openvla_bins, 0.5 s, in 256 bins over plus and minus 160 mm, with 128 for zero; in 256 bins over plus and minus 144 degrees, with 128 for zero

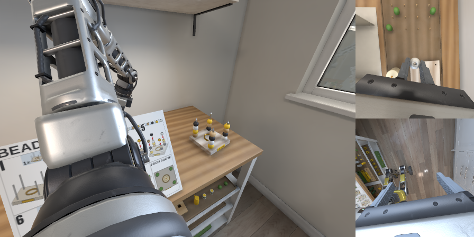R 399 153 -230, 0 87 49, 47 44 -77, 110. L -283 0 591, -40 84 37, -23 -48 85, 26. Base. Head 62 30. Camera 465, 0 -87 -50

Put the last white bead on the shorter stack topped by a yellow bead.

128 128 128 128 128 128 255 206 86 158 128 150 140 28 128 128 128 128 128
